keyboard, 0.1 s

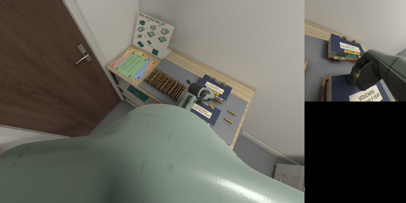R 376 723 368, 8 100 3, 96 -8 27, 9, tips 17 38 148, 28 55 144, 8 77 152, -13 51 67. Base. Camera 1627, 0 90 43, 100 0 0

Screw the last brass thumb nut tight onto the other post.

> z3 index 0 2 0 middle 0 1 0
